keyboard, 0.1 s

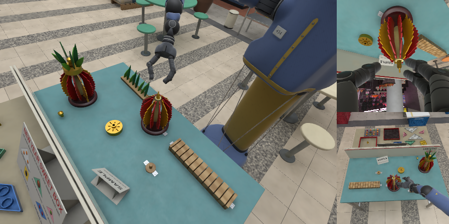R 22 532 684, -17 69 -71, 96 -6 -28, 53, tips 0 -39 177, 15 37 178, -15 36 179. Base. Camera 813, 10 76 65, 99 -13 0

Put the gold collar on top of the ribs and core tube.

> a20 r1 s14 i4 e1 l1 z47 thumb 0 -6 0 index 0 8 0 middle 0 6 0
